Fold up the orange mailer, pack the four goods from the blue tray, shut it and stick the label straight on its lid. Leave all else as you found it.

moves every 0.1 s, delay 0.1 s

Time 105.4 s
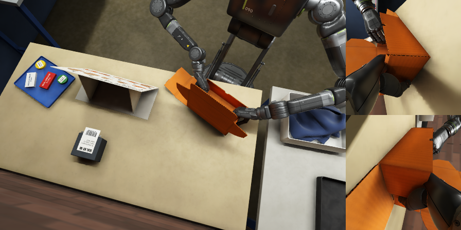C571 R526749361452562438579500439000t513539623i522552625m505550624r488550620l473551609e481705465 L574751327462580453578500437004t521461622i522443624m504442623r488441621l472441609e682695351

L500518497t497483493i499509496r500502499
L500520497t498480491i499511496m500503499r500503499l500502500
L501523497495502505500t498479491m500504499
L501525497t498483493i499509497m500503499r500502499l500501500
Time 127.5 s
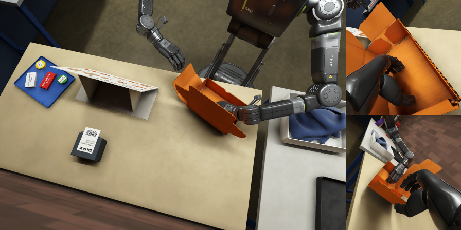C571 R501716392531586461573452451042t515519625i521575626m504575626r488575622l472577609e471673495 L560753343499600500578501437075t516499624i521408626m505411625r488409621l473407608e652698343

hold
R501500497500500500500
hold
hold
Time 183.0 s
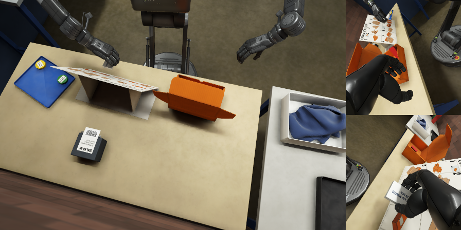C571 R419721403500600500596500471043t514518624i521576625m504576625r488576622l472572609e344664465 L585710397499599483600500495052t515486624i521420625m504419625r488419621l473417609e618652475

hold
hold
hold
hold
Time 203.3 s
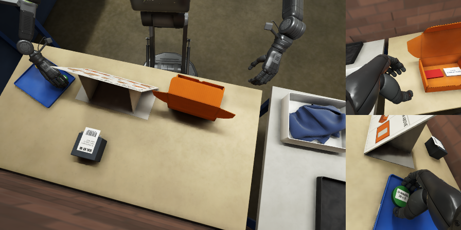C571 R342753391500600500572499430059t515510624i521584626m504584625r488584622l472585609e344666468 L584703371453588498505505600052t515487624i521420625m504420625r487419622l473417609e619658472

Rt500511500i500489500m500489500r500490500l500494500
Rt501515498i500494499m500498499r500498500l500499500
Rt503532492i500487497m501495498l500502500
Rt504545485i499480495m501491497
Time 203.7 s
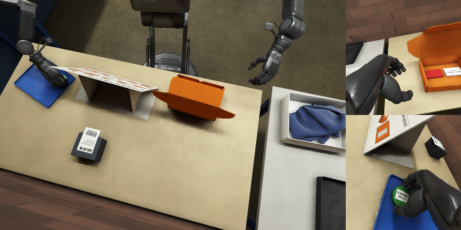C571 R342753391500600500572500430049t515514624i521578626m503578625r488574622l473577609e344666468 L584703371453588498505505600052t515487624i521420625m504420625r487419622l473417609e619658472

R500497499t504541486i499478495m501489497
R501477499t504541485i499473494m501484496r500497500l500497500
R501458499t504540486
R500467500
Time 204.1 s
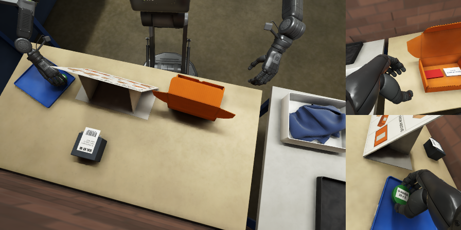C571 R342747391500600500572500430047t515518624i521580625m504580625r488574622l473576609e344665469 L583703370453588498505505600052t515487624i521420625m504420625r487419622l473417609e619658472

R500487500
hold
hold
hold
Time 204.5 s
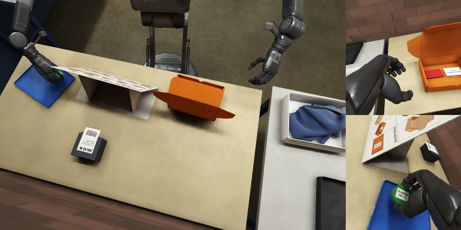C571 R342741391500600500572500430047t515518624i522580625m504580625r488573622l473574609e344663473 L584703371453588498505505600052t515487624i521420625m504420625r487419622l473417609e619658472

hold
R501500499
R502500498
hold
hold
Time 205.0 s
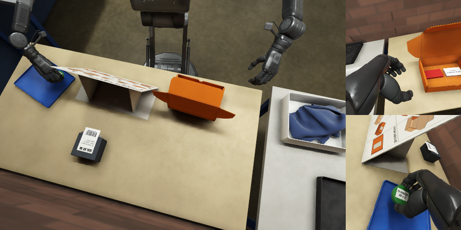C571 R342741391500600500572500430047t515518624i522580625m504580625r488573622l473574609e344663473 L584703371453588498505505600052t515487624i521420625m504420625r487419622l473417609e619658472

hold
R504482510
R510465521500499500500
R519464531500497500500e504491542
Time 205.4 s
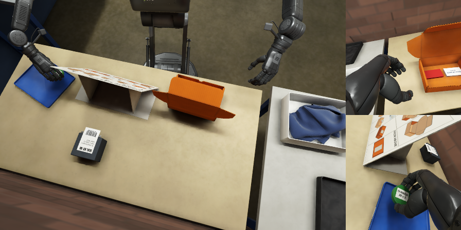C571 R343736394500600500572500430047t515518624i522580625m504580625r488573622l473574609e344662475 L583703370453588498505505600052t515487624i521420625m504420625r487419622l473417609e619658472

R528472537500494500500e507493543
R536480540501492500500e510493544
R543484537501491500500e511493539
R551490524501489500500
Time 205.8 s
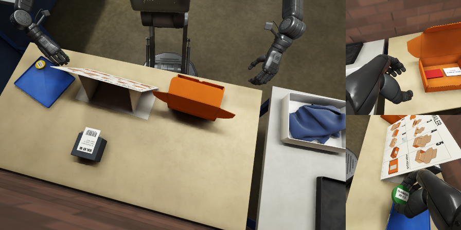C571 R356725410499600500578500437047t515518624i522580625m504580625r488573622l473574609e346658493 L584703371453588498505505600052t515487624i521420625m504420625r487419622l473417609e619659472

R556492507500488499500
R561496493501487499500
R563498484501487499500
R564499482500489499500
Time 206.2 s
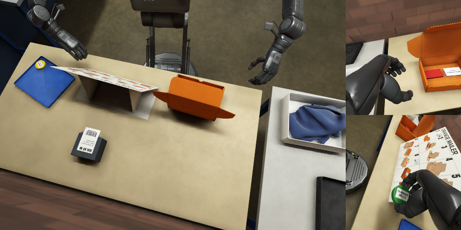C571 R381722412499600500588501452047t515518624i522580625m504580625r488573622l473574609e347657496 L584703371453588498505505600052t515487624i521420625m504420625r487419622l473417609e619659472

R564498482500491499500
R564499482500495500500
R564499481
R565499481e500513441
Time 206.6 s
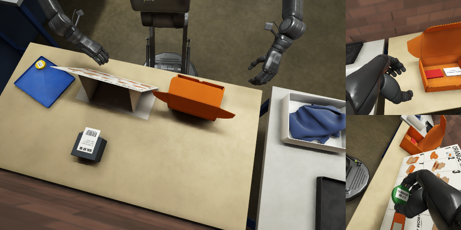C571 R408722405499600500592501461047t515518624i522580625m504580625r488573622l473574609e344661478 L584703371453588498505505600052t515487624i521420625m504420625r487419622l473417609e619659472

R564500481e506512436
R564499481e514510430
R564500482500500499500
R564500482
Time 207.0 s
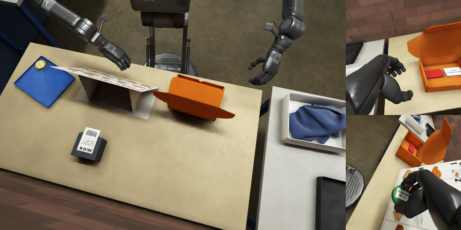C571 R436722398499600500592501462047t515518624i522580625m504580625r488573622l473574609e347666450 L584703370453588498505505600052t515487624i521420625m504420625r487419622l473417609e619658472

R563500482500499499500
R564501483
R564501484499498500500
R563502484499498499500e551508450
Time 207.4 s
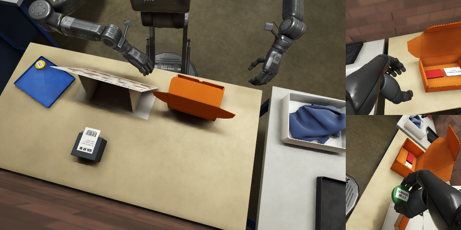C571 R464723391500600500593501463047t515518624i522580625m504580625r488573622l473574609e363671421 L584703370453588498505505600052t515487624i521420625m504420625r487419622l473417609e619659472

R562502482499498497500e553506458
R560502481498498495500
R559502481498497494500
R559503480498497494500
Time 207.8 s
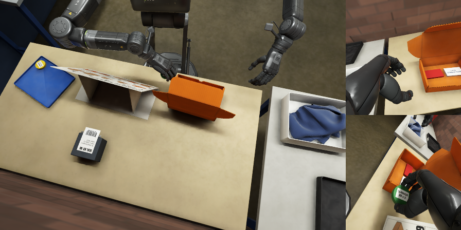C571 R491724384504600499594496467047t515518624i522580625m504580625r488573622l473574609e385675402 L584703370453588498505505600052t515487624i521420625m504420625r487419622l473417609e619658472

R559503480498497494500
R559503480497497493500
R557504480497498493500e551508490
R551508480497498494500
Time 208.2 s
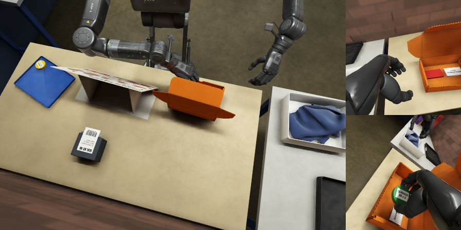C571 R518725376513599497595487472047t515518624i522580625m504580625r488573622l473574609e408680395 L584703370453588498505505600052t515487624i521420625m504420625r487419622l473417609e619658472

R545515482498498495500
R533526485
R522536488
R513544491501500505500
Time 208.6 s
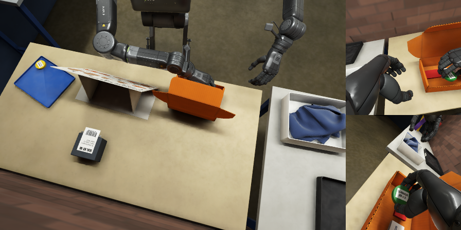C571 R536733370518598496595482475047t515518624i522580625m504580625r488573622l473574609e426684394 L584703370452588498505505600052t515487624i521420625m504420625r487419622l473417609e619658472

R506547494502500510500
R502539497502501511500
R500526499502501509500
R499512500501500505500
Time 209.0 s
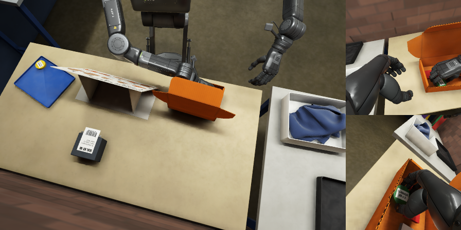C571 R539751368505600499596495474047t515518624i522580625m504580625r488573622l473574609e439691397 L584703370453588498505505600052t515487624i521420625m504420625r487419622l473417609e619658472

hold
hold
R498499500
hold
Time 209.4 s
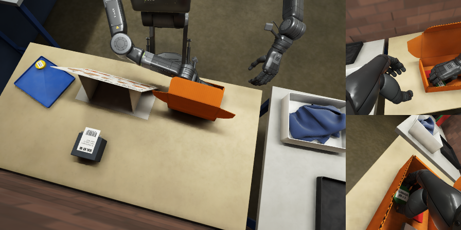C571 R539753368502600499597498474047t515518624i522580625m504580625r488573622l473574609e441691398 L584703370453588498505505600052t515487624i521420625m504420625r487419622l473417609e619658472

hold
R498499501
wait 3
Rt502521495i499486498m500491498
Rt499500500i500499500m500499500
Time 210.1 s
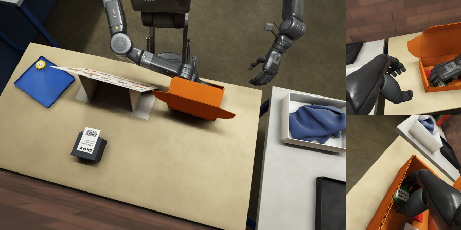C571 R539753368502600499597498474047t515518624i522580625m504580625r488573622l473574609e441691398 L584703370452588498505505600052t515487624i521420625m504420625r487419622l473417609e619658472

Rt500499500i500501500m500501500r500501500l500501500
Rt500499500i500502500m500502500r500502500l500502500
Rt500499500i500502500m500502500r500503500l500503500
Rt500499500i500503500m500503500r500504500l500504500
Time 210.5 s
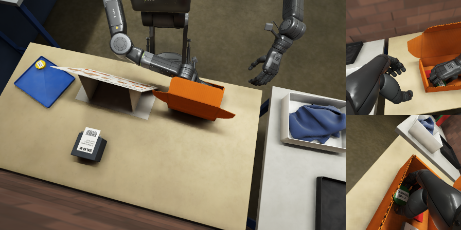C571 R539753368502600499597498474051t515515624i522581625m504581625r488574622l473575609e441691398 L584703370452588498505505600052t515487624i521420625m504420625r487419622l473417609e619658472

Rt500490500i500508500m500508500r500512500l500512500
Rt500487500i499508500m500509500r500513500l500513500
Ri499504500m500505500
Rt500497500i499499500m501500500
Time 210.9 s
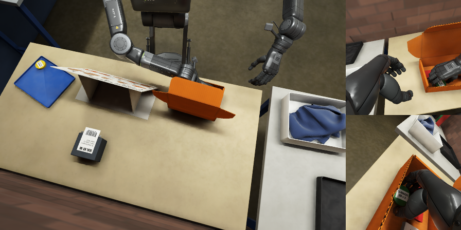C571 R539753368502600499597498474067t515507624i522589626m504589625r488585622l472588609e441691398 L584703370452588498505505600052t515487624i521420625m504420625r487419622l473417609e619658472

R498494501500500498500t500502500m500497500r500501500e498495498
R498485501498500494500
R497475501497500491500t500502500m500499500
R497467503497500488500
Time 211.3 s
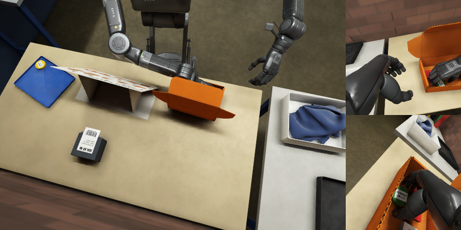C571 R539750368506600498596494474068t515505624i521588626m504588625r488588622l473590609e438690397 L584703370452588498505505600052t515487624i521420625m504420625r487419622l473417609e619658472

R498470502497500490500
R499484502
hold
hold
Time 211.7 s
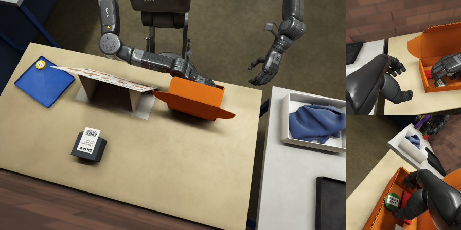C571 R538740368518598494595481475068t515505624i521588626m504588625r488588622l473590609e431689396 L584703370453588498505505600052t515487624i521420625m504420625r487419622l473417609e619658472

hold
R492481503
R483464507
R470463510501501501500e470479493
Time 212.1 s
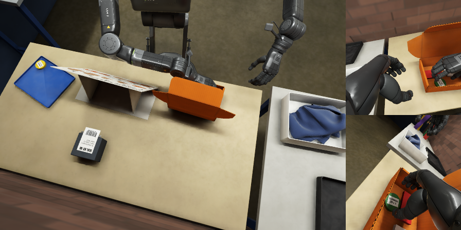C571 R538737369518598495595481475068t515505624i521588626m504588625r488588622l473590609e430688395 L584703370452588498505505600052t515487624i521420625m504420625r487419622l473417609e619658472

R460473513502502503500e464481496
R449485516502503504500e456486501
R441492519502503505500
R436496521503503506500
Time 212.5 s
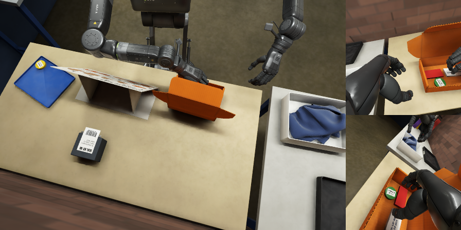C571 R522725374515599495595485472068t515505624i521588626m504588625r488589622l473590609e414680394 L584703370452588498505505600052t515487624i521420625m504420625r487419622l473417609e619658472

R436496521503503506500
R436497521503503507500
R436497520503503507500e449486523
R435497520503503505500e450485529
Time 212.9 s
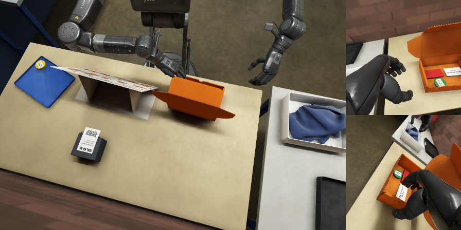C571 R495724382506600498594493467068t515505624i521588626m504588625r488589622l473590609e390677400 L584703370452588498505505600052t515487624i521420625m504420625r487419622l473417609e619659472

R435498519502502504500
R434499518502502503500
R434498518501502501500
R434498518501502500500
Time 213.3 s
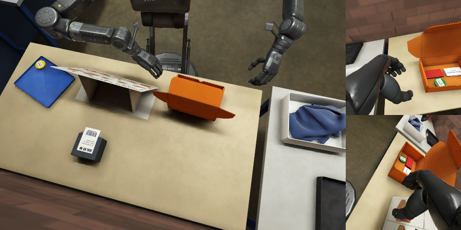C571 R467723390501600500593499463068t515505624i521588626m504588625r488589622l473590609e368672416 L584703370452588498505505600052t515487624i521420625m504420625r487419622l473417609e619658472

R433499517
R434500517501501501500
R434500517
R433500517
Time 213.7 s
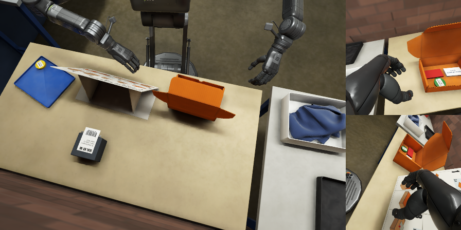C571 R436722398500600500592500461068t515505624i521588626m504588625r488589622l473590609e347667451 L584703370452588498505505600052t515487624i521420625m504420625r487419622l473417609e619658472

R434500517
R433500517
R434501517
R434501516500503500500e505489550
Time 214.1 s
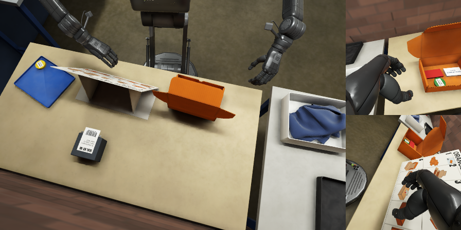C571 R408722406500600500592500461068t515505624i521588626m504588625r488589622l473590609e344660479 L584703371452588498505505600052t515487624i521420625m504420625r487419622l473417609e619658472

R434501516501506500500e507493547
R435501516501509500500
R435502516501512501500
R436502514501513501500
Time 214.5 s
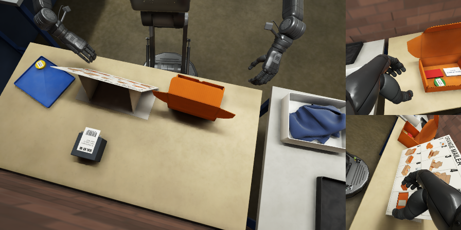C571 R384722412501600500589499453068t515505624i521588626m504588625r488589622l473590609e346658493 L584703371452588498505505600052t515487624i521420625m504420625r487419622l473417609e619658472

R434502512500514501500t500501500i500501500r500499500l500499500
R435503507500517500500i500499500
R435504503501520500500m500499500e502502505
R436504499501522501500t500505500i500498500e500503500
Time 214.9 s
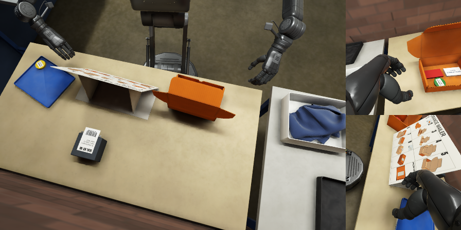C571 R353723417501600500574499432067t515506624i521588626m504588625r488588622l473589609e349657502 L584703371453588498505505600052t515487624i521420625m504420625r487419622l473417609e619658472

R436504497500522501500t500501500i500499500e498504495
R437504496500522501500
R437505496500522501500m500499500r500499500l500499500
R442507497500521501500
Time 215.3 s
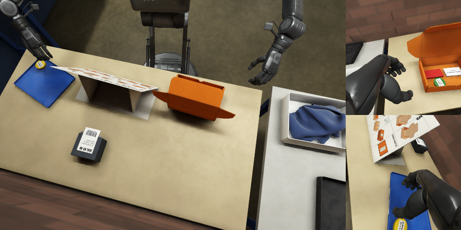C571 R328725416501600500552499414064t515508624i521587626m504587625r488588622l473589609e348658500 L584703371453588498505505600052t515487624i521420625m504420625r487419622l473417609e619659472

R451513497500519501500
R467527497500513501500
R482538497
R493528497
